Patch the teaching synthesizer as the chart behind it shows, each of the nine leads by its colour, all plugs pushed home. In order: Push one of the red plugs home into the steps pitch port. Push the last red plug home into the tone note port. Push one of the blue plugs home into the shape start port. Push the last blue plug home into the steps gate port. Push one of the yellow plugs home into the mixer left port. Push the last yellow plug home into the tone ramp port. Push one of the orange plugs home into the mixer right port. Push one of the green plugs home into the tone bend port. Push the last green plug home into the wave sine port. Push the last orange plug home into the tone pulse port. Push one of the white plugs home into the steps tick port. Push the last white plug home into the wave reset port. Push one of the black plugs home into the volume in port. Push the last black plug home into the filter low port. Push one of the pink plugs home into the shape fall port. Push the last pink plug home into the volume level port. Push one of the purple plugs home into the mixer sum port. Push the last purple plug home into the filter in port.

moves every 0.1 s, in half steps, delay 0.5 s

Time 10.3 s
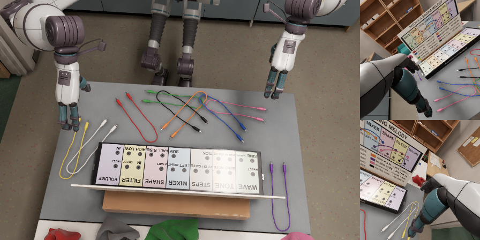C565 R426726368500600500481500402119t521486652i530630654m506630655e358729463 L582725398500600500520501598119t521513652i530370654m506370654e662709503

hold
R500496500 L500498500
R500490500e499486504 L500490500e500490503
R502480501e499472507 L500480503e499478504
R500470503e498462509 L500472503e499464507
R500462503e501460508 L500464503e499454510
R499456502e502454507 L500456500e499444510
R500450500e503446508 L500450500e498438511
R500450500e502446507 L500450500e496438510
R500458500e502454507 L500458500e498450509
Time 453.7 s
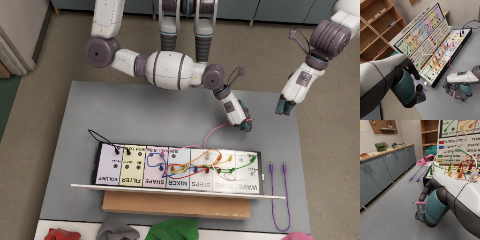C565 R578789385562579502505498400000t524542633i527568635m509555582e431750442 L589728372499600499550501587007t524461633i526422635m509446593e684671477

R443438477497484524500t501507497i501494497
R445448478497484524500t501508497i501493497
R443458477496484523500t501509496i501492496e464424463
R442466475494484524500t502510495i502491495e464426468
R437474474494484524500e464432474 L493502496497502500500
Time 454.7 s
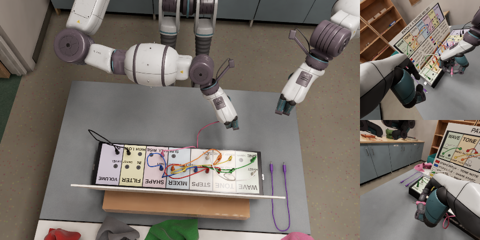C565 R553765375531595506529496404000t525543633i528568635m509555579e412717421 L589728372499600499550501587007t524461633i526422635m509446593e684672476

R420494470483478528500t501506497i501493497m500501499e460446503 L404516466474514512500
R417496470483480528500t501505497i501494497e459448507 L401518467472514510500
R419498471482480527500i501495497e460456513 L401518467471512512500
R419498471482480527500e457462518 L403518468471512512500
R417498473480480525500e456466523 L403520468470512513500
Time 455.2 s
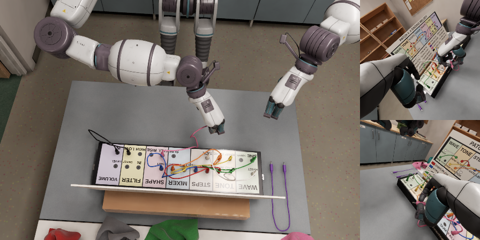C565 R533763368507600499546496411000t525543634i528568636m509555579e402702420 L575731367493599487555515582007t524461633i526422635m509446593e681678469

R417498473479480524500e455468527 L403518465471512515500
R417500473477480523500e454474531 L403520465473510516500
R417500473477480523500e451478537 L403518465473510516500
R416500474476480521500e450482541 L403522465473510516500
R416500474474480520500m500500501e449484546 L404520464473508516500
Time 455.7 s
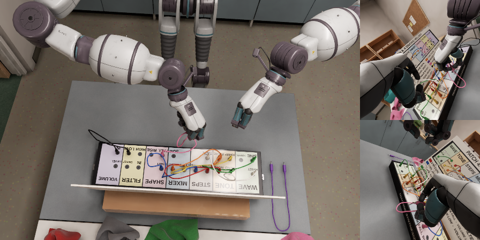C565 R512763360486598483562495422000t525542633i527568636m509556578e393693422 L552734358482593468562536570007t524461633i526422635m509446593e674691458

R415502473474480517500e449490551 L407522466476508516500
R415500473474480517500t501507497i501494497e451492556 L411520467477506517500
R412500473471480517500t501508497i501493497e451496558 L416520469477504517500
R413504474471480515500t501509496i501492496e453502563 L417524473478502516500
R412506476471480515500t502510495i502491495e456508565 L425528476478500513500
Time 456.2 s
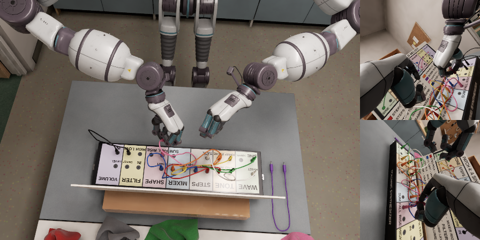C565 R490762351472587459577494436000t525542633i527568636m509556578e380686431 L525738348465579450561560552007t524461633i526422635m509446593e658713449

R415498473471480512500t502511495i502490495e460512566 L430522476478496513500
R426504478475484510500e470518559 L436528479479492511500
R441504483478488507500t501511495e479522548 L439530481481490510500
R460510488485490505500t501509496i502492495 L448526483482490508500
R476528494492494503500t501508496i501493496 L455528487483490507500
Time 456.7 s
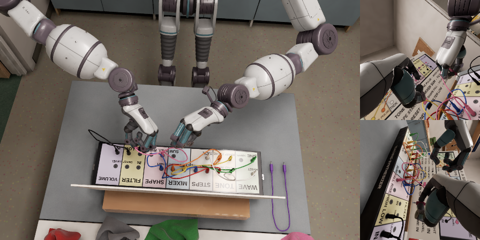C565 R467762343470569434588493453000t525543634i527568636m509556579e367685446 L501743339452562438554577535007t524461633i526422635m509446593e635740447

R488550495i501494496m500500499 L468520491488490505500
R497568497t500505497i500495497 L478512494
R500562500t501506497 L491506498497496500500
R503542500 L498502499
R502520501t500506498
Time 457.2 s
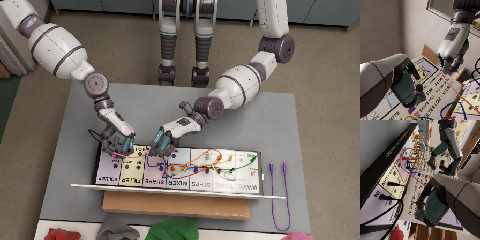C565 R450761336476551418594492467000t525543634i528567636m509556579e360688459 L485748333450545426545586523007t524461633i526422635m509446593e605763457

hold
hold
hold
hold
hold
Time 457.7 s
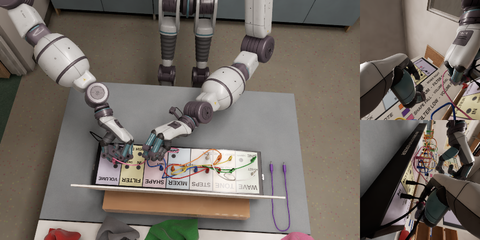C565 R448775335476550416594492468000t525542633i527568636m509556578e363699461 L480751331453540421542589520007t524461633i526422635m509446593e590770464

R501502498500500497500
R500506497504500495500
R498510496505500494500
R495508493507500492500m500500501
R497518497
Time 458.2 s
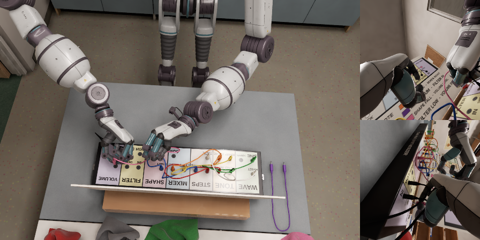C565 R448776336476549416594492468000t524542634i527568636m509556578e363699461 L480750331453540421542589520007t524461633i526422635m509446593e590770464

R500516497503500497500
R502516501
R500510500
R500508500
Rt501507497i501493497
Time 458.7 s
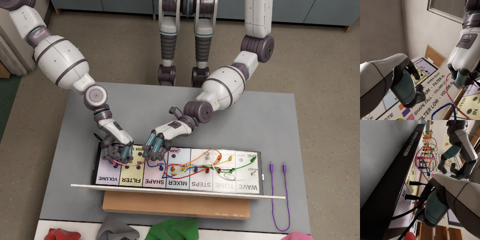C565 R448778335479554419594489468000t524542634i527568636m509556578e363700461 L480750331453540421542589520007t524461633i526422635m509446593e590770464

Rt501508496i501492496
Rt502509496i502491496
Rt502512495i502489494
R498504499t502515493i503486492
R497506500t502516493
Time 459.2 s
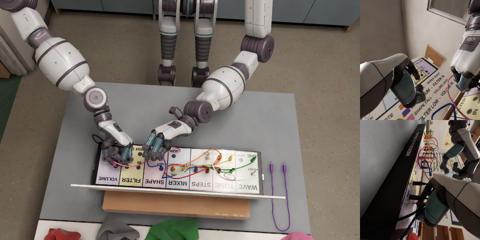C565 R448781335479555419594488468000t524542634i527568636m509556579e364702461 L480750331453540421542589520007t524461633i526422635m509446593e590770464

R498510499
R498512499
hold
hold
hold
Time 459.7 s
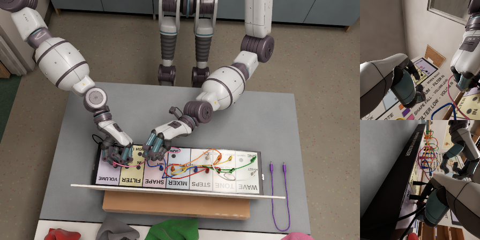C565 R448781335479555419594488468000t524543634i527567636m509556579e364702461 L480750331453540421542589520007t524461633i526422635m509446593e590770464

Rt503514493i503487492m500499501
R501502498t501507496i501495496m500498506
R500496497t501500498i499505498m500501509
R500488497t500497499i498508499m500499511e497488497
R498478496t501497500i499508500m500499508e495482496
R498478496t500497501e495482496
